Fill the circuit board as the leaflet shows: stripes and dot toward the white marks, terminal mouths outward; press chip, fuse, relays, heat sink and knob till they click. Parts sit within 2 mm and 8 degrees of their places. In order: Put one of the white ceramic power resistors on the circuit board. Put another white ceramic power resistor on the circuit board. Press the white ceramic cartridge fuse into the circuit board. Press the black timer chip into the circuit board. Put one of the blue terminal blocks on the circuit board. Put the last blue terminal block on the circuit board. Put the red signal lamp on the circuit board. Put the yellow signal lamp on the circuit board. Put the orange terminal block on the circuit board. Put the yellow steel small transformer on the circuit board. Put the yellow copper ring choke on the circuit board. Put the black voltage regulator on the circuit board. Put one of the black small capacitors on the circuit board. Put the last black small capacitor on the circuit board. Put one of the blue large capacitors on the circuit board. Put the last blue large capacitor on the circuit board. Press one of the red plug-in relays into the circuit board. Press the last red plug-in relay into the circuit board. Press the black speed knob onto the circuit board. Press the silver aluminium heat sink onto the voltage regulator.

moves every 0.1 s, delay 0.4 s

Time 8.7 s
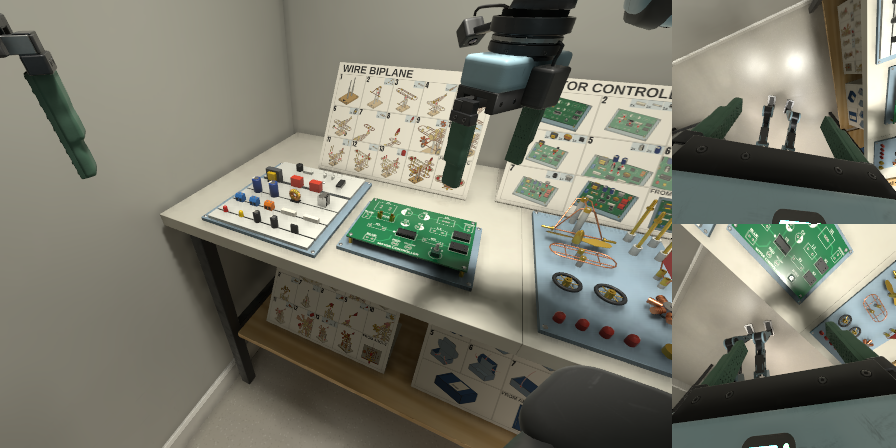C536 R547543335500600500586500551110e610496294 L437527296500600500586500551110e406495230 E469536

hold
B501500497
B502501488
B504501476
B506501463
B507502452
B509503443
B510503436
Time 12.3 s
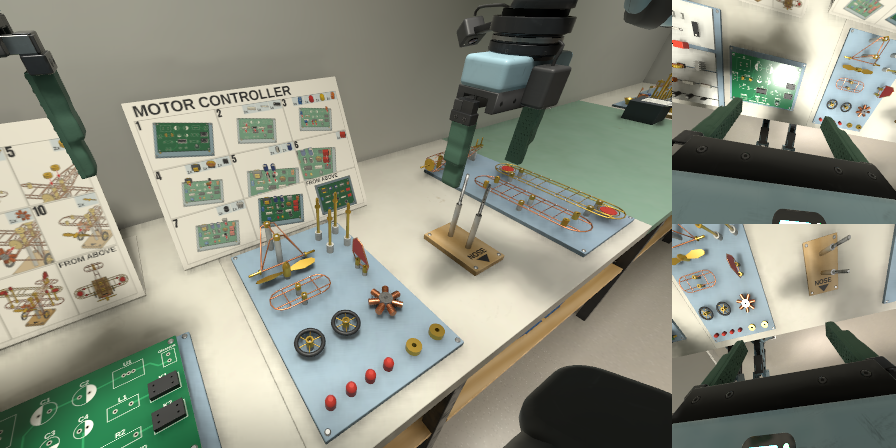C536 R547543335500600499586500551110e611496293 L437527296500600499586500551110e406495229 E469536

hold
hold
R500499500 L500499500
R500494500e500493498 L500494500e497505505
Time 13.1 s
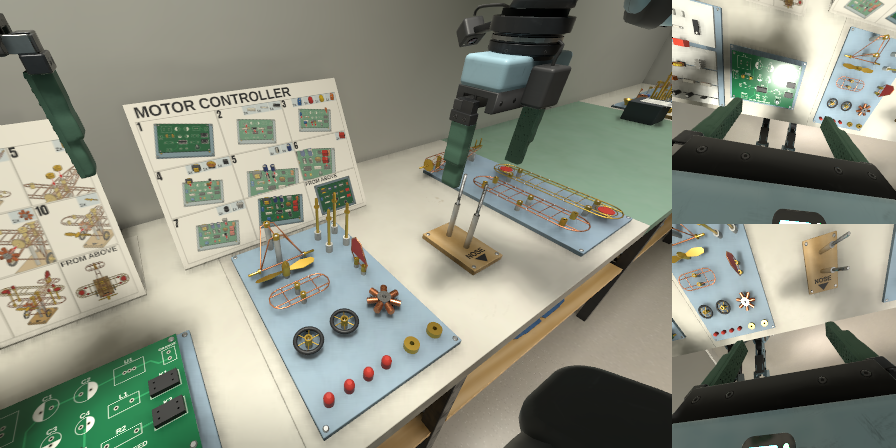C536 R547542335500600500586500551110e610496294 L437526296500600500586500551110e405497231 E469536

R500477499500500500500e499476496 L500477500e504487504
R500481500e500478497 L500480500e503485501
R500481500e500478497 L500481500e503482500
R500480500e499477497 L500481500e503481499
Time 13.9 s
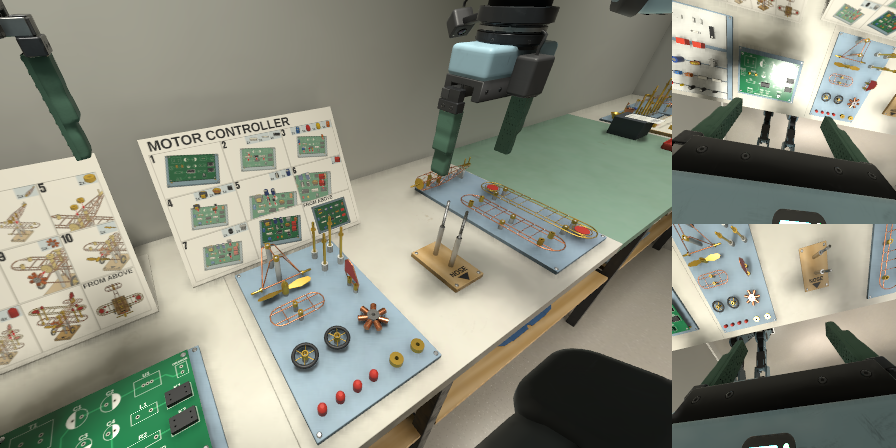C536 R544541340500600501586500551110e606494295 L434525301499600501586501551110e404506239 E469536

hold
hold
hold
hold
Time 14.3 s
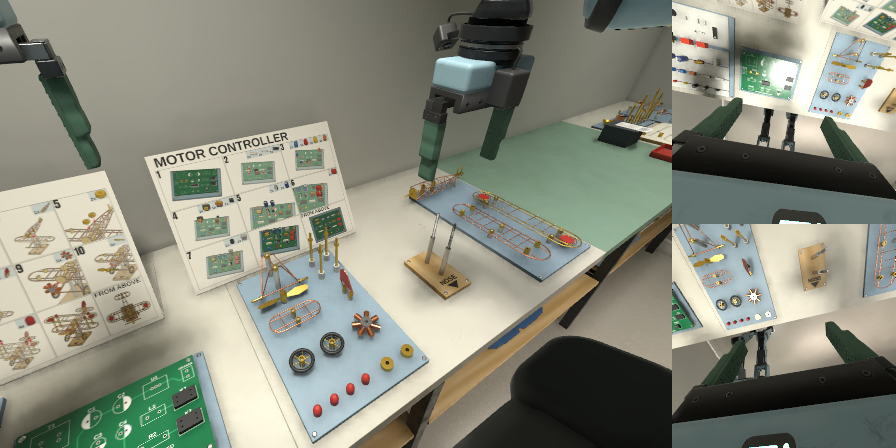C536 R542546343500600500586500551110e604495299 L432530304500600500586500551110e403509242 E469536

R500500500 E509501
E531502
E563505
E596508
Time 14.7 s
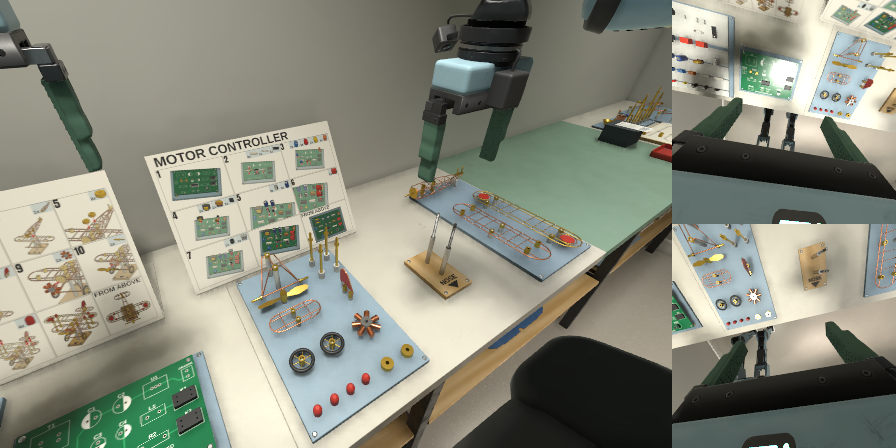C536 R542545343500600500586500551110e604495298 L432529304500600500586500551110e403509242 E469536

E624510
E640511
E644511
E634510
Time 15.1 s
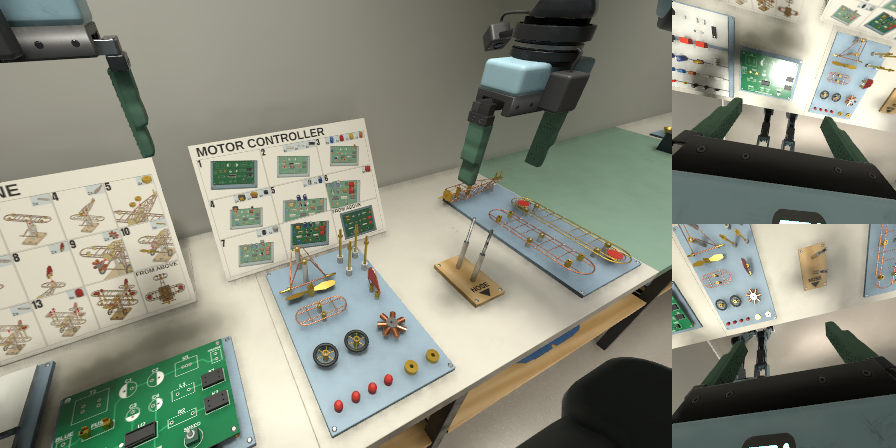C537 R566545331500600500595500531110e617494274 L450529317500600500595500532110e408508262 E481537

E612509
E579506
hold
hold
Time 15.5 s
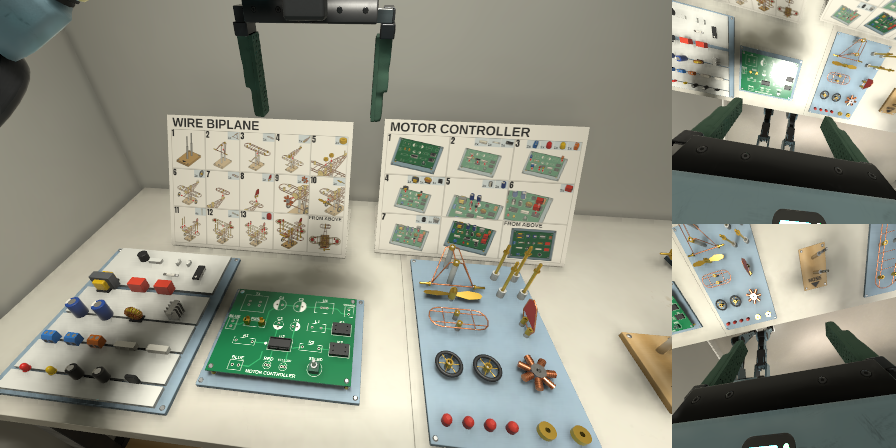C539 R614544276500600500596500472110e623493200 L510528329500600500596500473110e444507308 E516540

hold
L500500500
hold
hold
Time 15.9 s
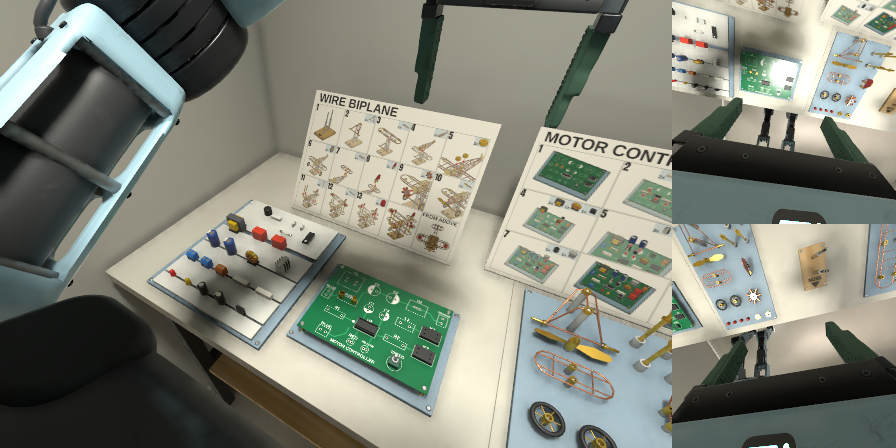C541 R622543244500600500585500448110e611493168 L537527323500600500585500448110e468507320 E531541

hold
L490504504500494500460e487498504
L479510508500488500460e473494507
L467515513500481500460e458492508
L459519516500475500460e449492507
L454521517500472500460e446498507
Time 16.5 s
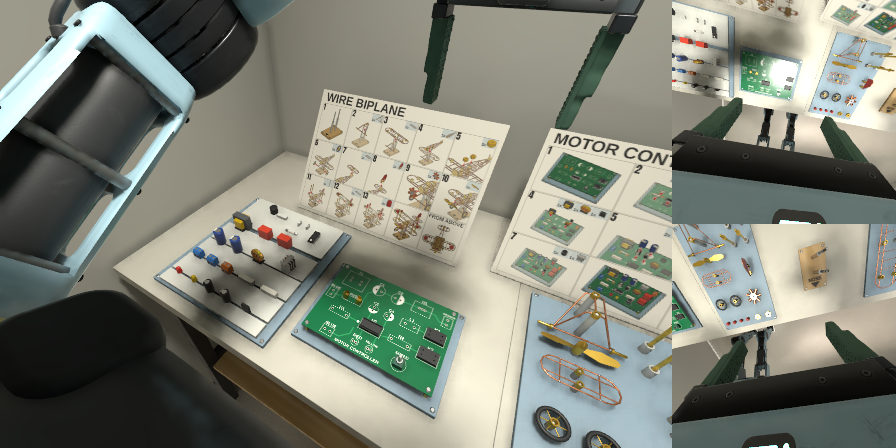C541 R622543243500600500585500447110e611493168 L536528323500600500587500450104e466506321 E531541

L453522517500472500461e448506507
L453523518500472500500e450512506
L453522519500471500500e452513503
L453522519500471500500e452515500
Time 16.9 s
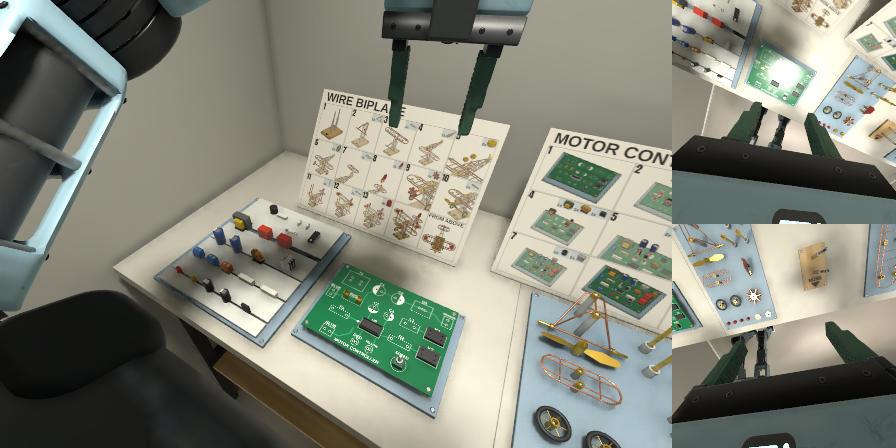C541 R622543243500600500585500447110e611493167 L519536329500600500598500483047e446504324 E531541

L453522518500472500500e455516498
L453522518499472500500e456517495
L453523518500471500500
L454523518500472500500
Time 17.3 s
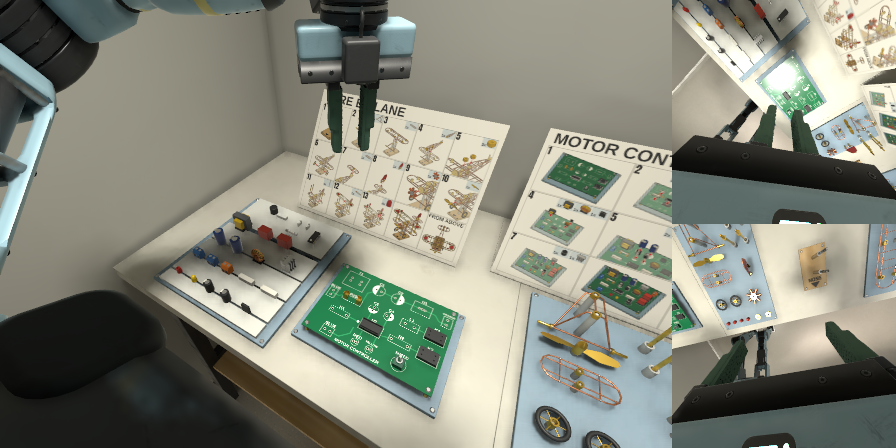C541 R622543243500600500585500447110e611493167 L499546337500600500597500526022e425510326 E531541

L456520517500473500500
L461518515500477500500
L468516512500481501500
L476512509500485501500
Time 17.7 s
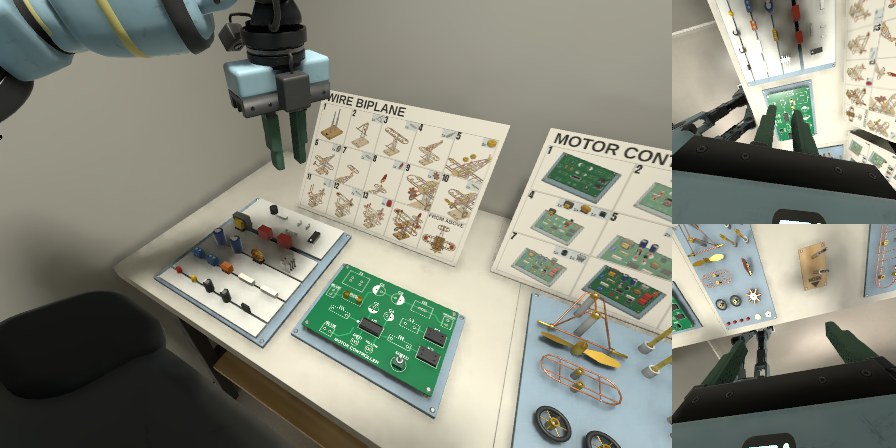C541 R622543243500600500585500447110e611493167 L478556345500600500577500563022e406518323 E531541

L483508507500490500500
L491503504500495500500
hold
L501500500
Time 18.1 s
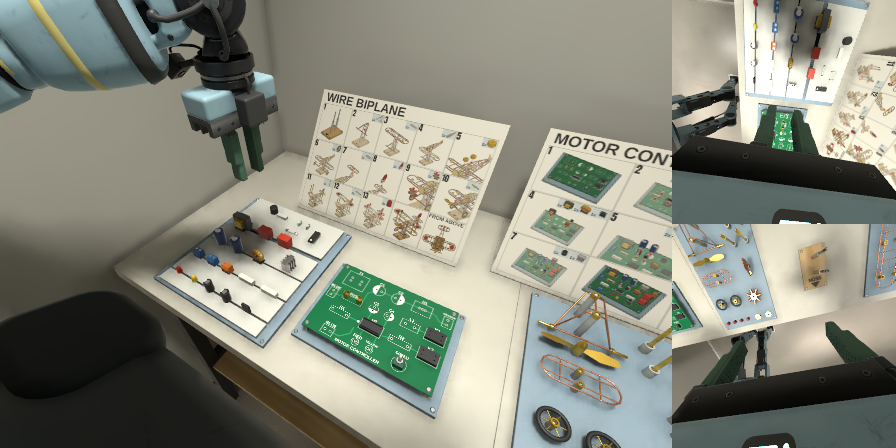C541 R622543243500600500585500447110e611493167 L464563351500600500555500584022e396524319 E531541

hold
hold
hold
L503507493e499499499
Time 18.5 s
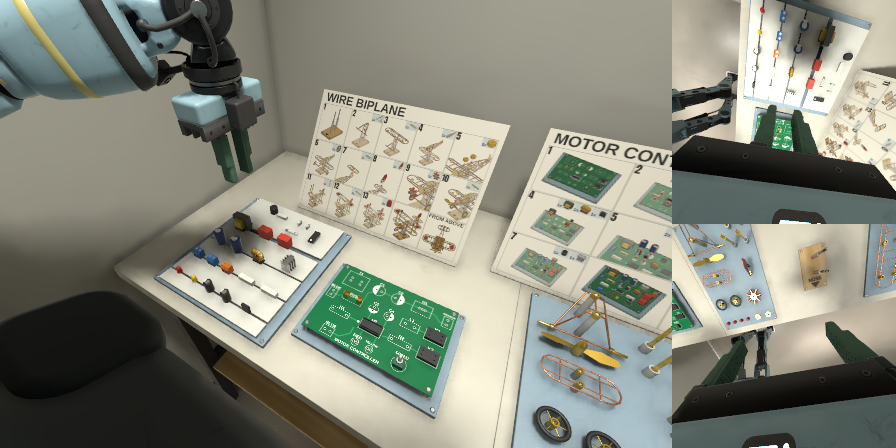C541 R622543243500600500585500447110e611493168 L462564352500600500551500586022e394526319 E531541

L506517486e496502498
L507532482e495509499
L507544482e495514500
L506551484e497515501
L506552486e499513502
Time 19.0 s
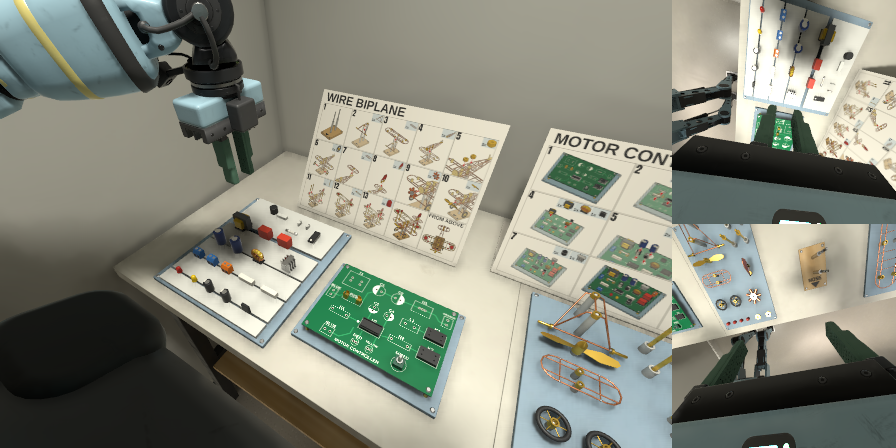C541 R622543243500600500585500447110e611493168 L463566350500600500551500586022e393526318 E531541

L505553487e501513503
L505553489e503513503
L503549492
L502541496
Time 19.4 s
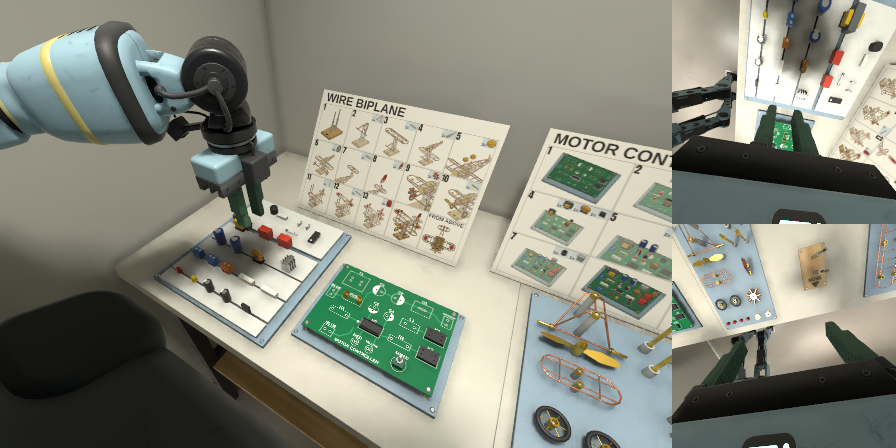C541 R622543243500600500585500447110e611493167 L465585342500600500551500586022e392532319 E531541

L501533498
L501524499
L500513499
L500504500
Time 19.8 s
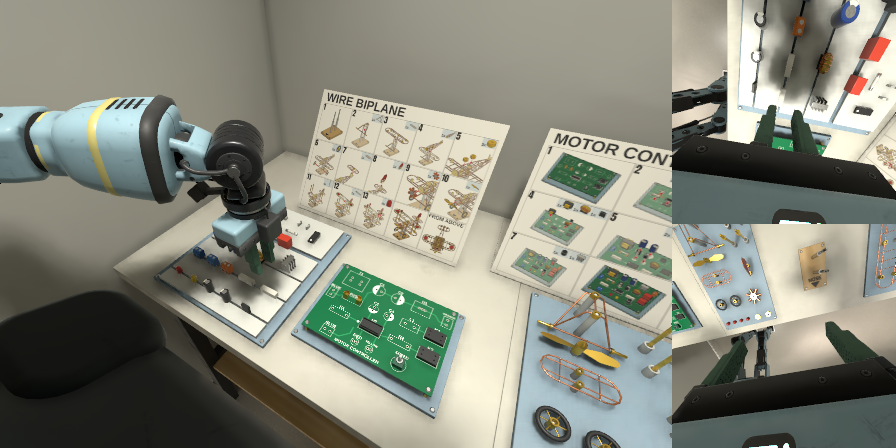C541 R622543243500600500585500447110e611493168 L467607338500600500551500586022e394537321 E531541

hold
hold
L500504500
L500508499
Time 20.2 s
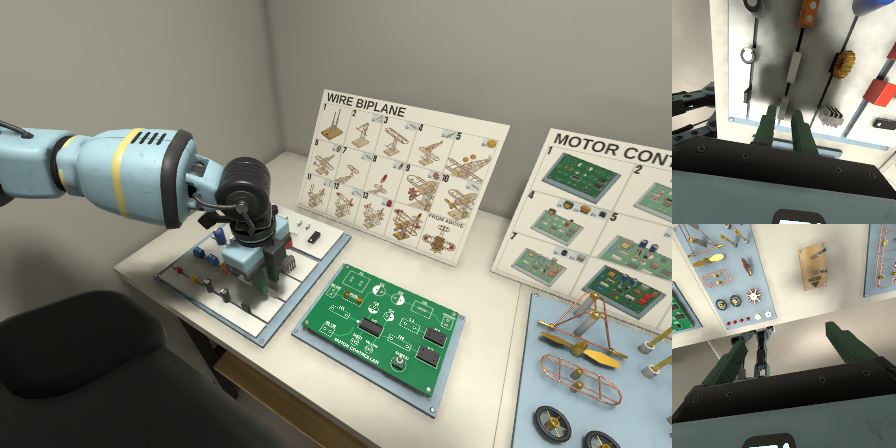C541 R622543243500600500585500447110e611493168 L467616337500600500551500586022e395539321 E531541

L500510499
L500509500
L500507500
L500504500
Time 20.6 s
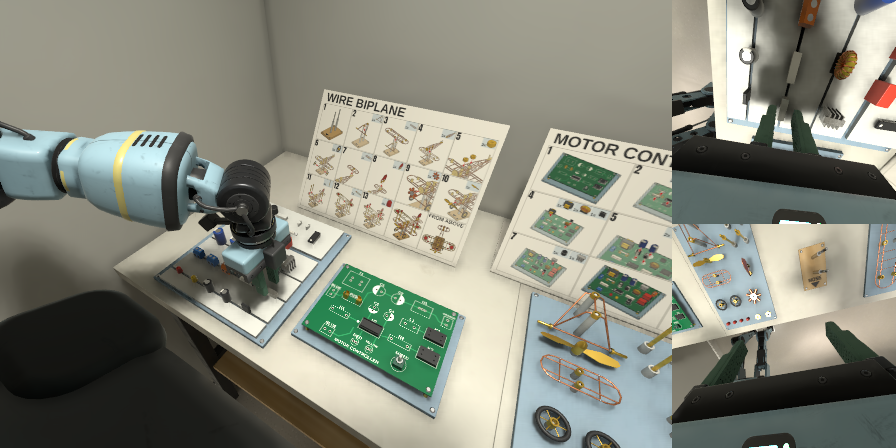C541 R622543243500600500585500447110e611493168 L467617337500600500551500586022e395540322 E531541

L500502500
hold
hold
L500500500500500500485
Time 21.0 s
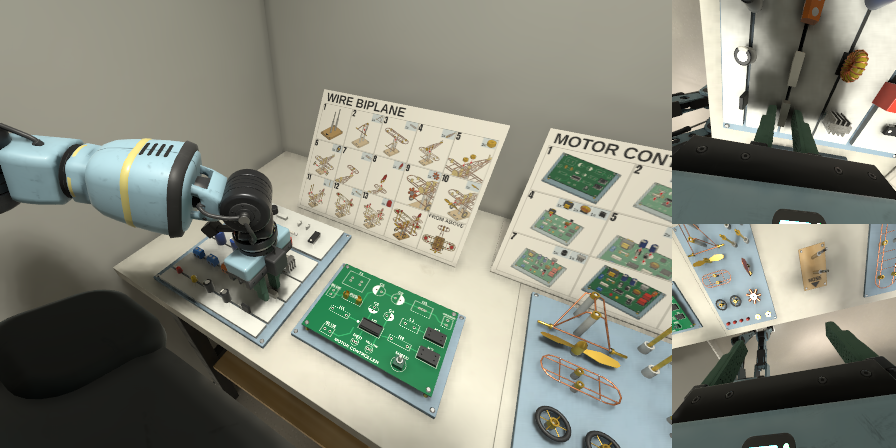C541 R622543243500600500585500447110e611493168 L467620337500600500552500586022e396541322 E531541

hold
hold
hold
hold
L500500500500500500497
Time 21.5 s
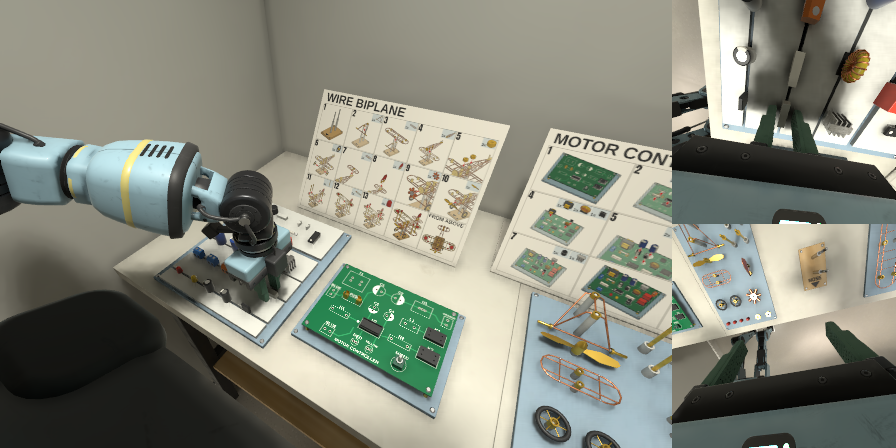C541 R622543243500600500585500447110e611493168 L468621337500600500552500586011e396541322 E531541

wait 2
L501490499
L505481497e503490501
L520478491
L535480484
L546486480
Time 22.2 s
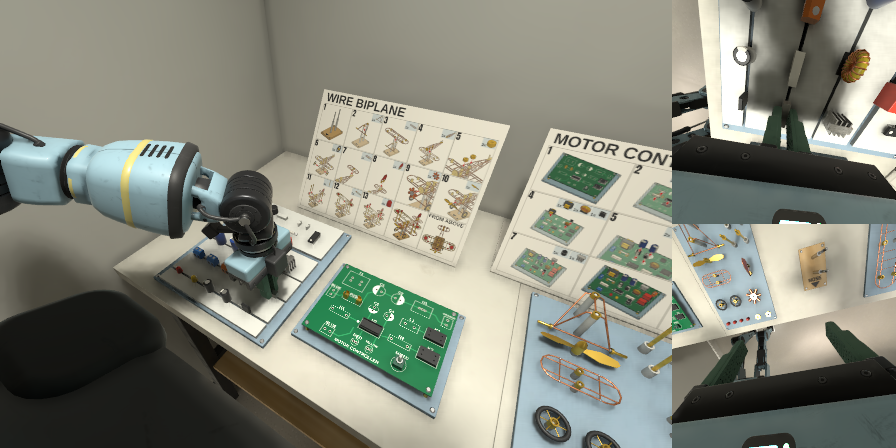C541 R622543243500600500585500447110e611493168 L468619337500600500552500586009e396541322 E531541

L549494478
L550499477
L551500477e554495514
L551500477e555494510
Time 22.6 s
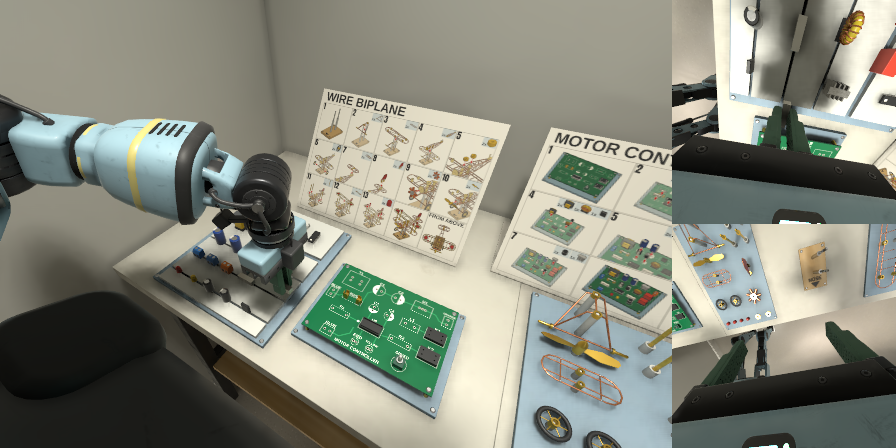C541 R622543243500600500585500447110e611493167 L481610331500600500552500586009e406535327 E531541

L550500477e554497506
L548500478e553499502
L545500479
L538501483
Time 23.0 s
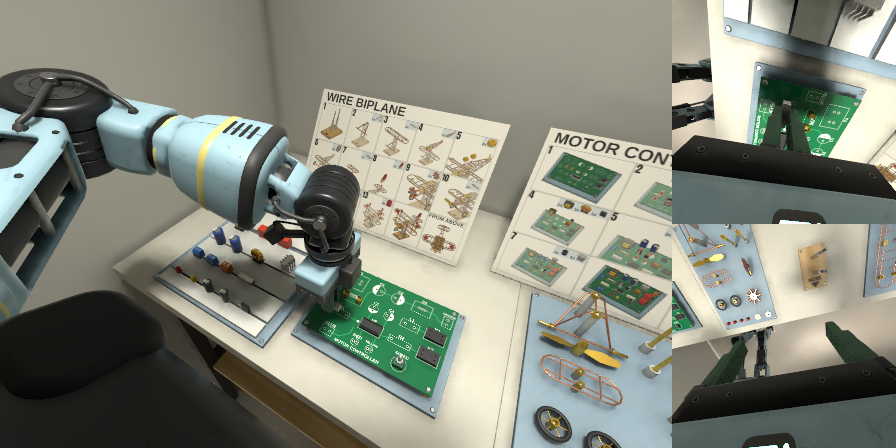C541 R622543243500600500585500447110e611493168 L503610321500600500551500586009e430533333 E531541

L528504487
L515507494
L504510498
L499507500
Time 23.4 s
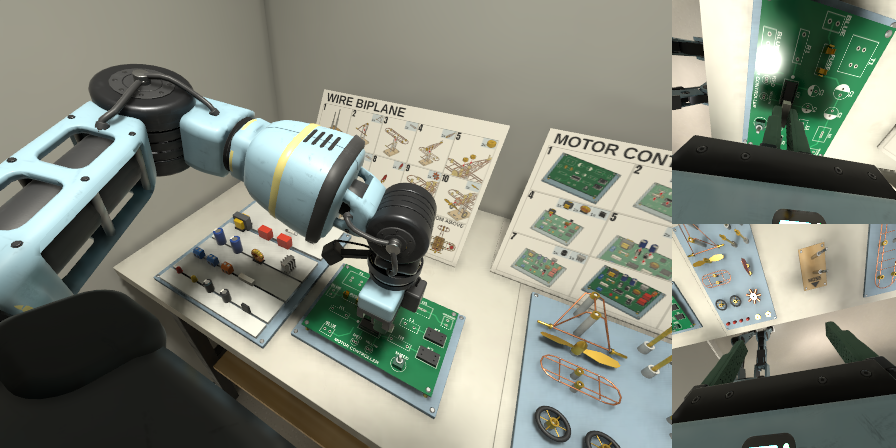C541 R622544243500600500585500447110e611493168 L522611312500600500551500586009e451534333 E531541

hold
hold
hold
L500504501
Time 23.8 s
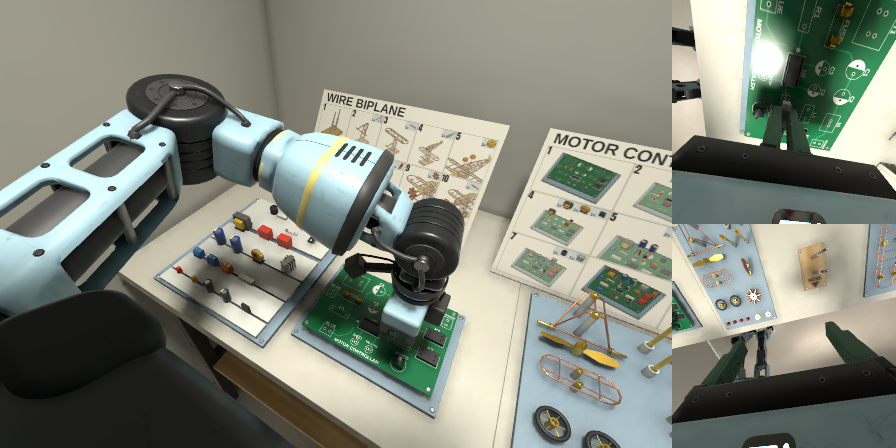C541 R622543243500600500585500447110e611493168 L526614310500600500551500586009e455536333 E531541

L500507501500501500500
L499507500
L500505499
L500505500
L500507500
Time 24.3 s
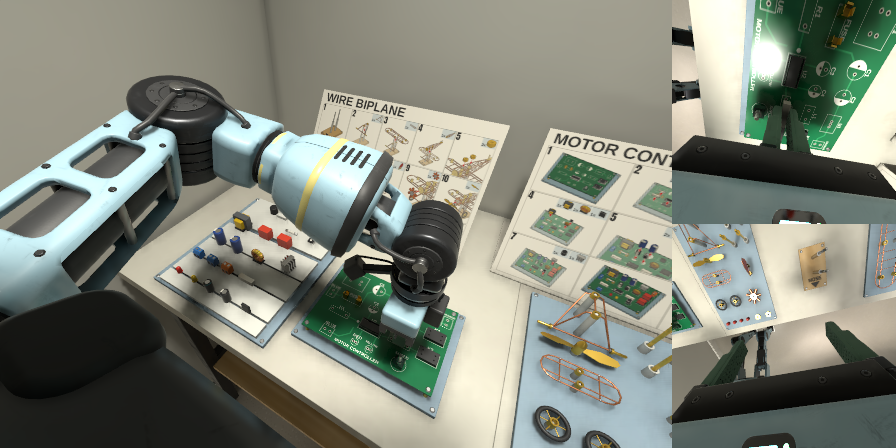C541 R622543243500600500585500447110e611493168 L525615311500600500552500586009e455537333 E531541

hold
hold
L500505500
L500502500
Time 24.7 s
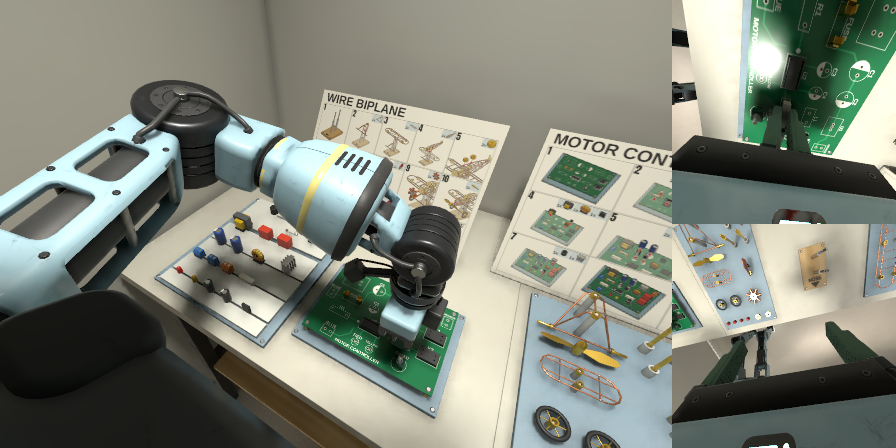C541 R622543243500600500585500447110e611493168 L526616311500600500552500585009e456538333 E531541

L500499500
L500497500
L500496499
L500496499
hold
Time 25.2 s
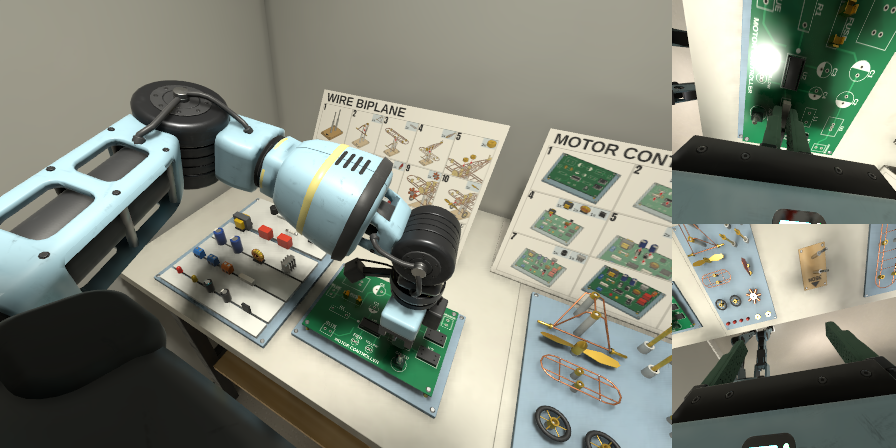C541 R622544243500600500585500447110e611493168 L525616311500600500552500585009e455538333 E531541

hold
hold
L499502500
L499504500
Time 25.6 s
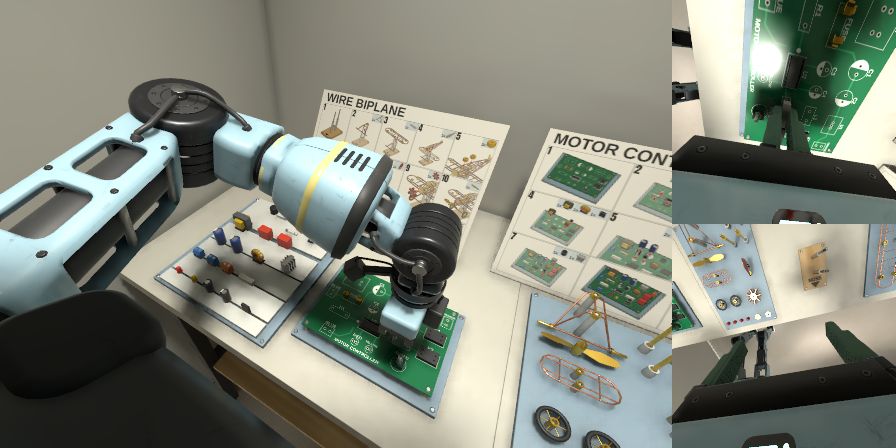C541 R622543243500600500585500447110e611493168 L526615310500600500552500585009e455537333 E531541

L500505500
L500505500
L500505500
L500505500
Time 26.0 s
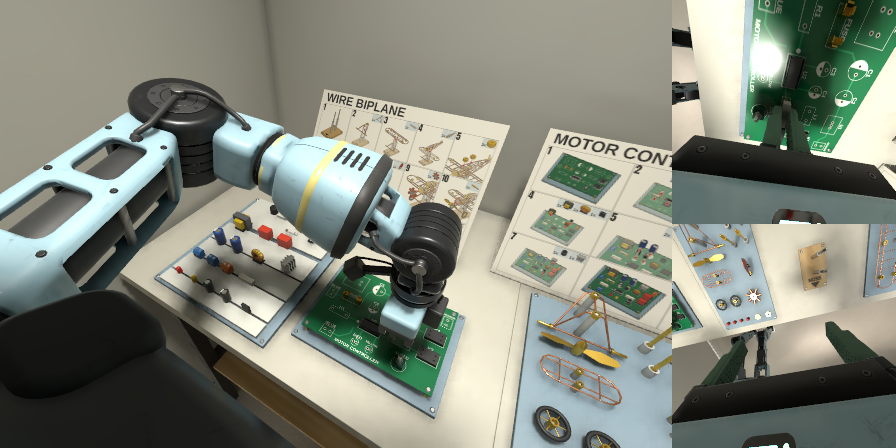C541 R622543243500600500585500447110e611493168 L525616310500600500552500585009e455537333 E531541

hold
hold
L500501500
hold
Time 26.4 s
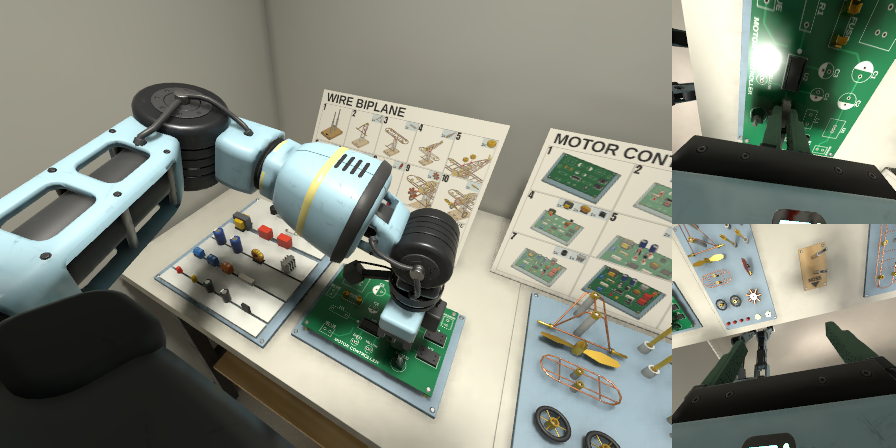C541 R622543243500600500585500447110e611493168 L525618310500600500552500585009e455539333 E531541

L500501500500500500507
hold
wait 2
L500496500
L499487500e500489499
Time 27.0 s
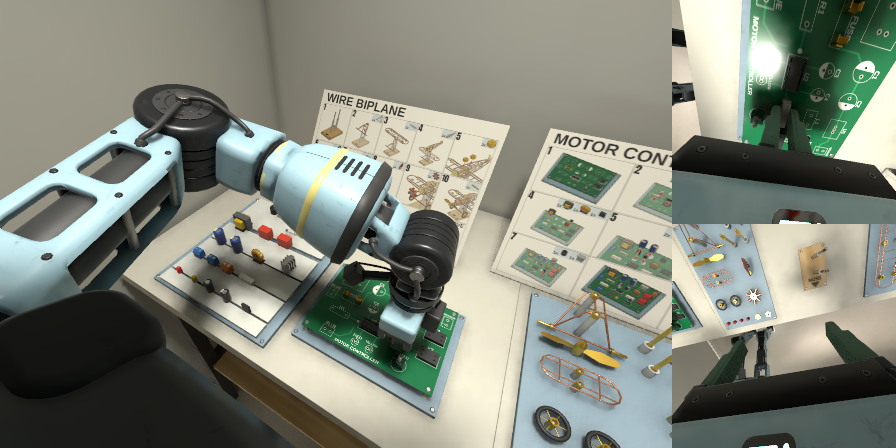C541 R622543243500600500585500447110e611493168 L525618310500600500552500585016e455539333 E531541

L490483505500500500506
L474485513
L460490520
L453495522
L451498523
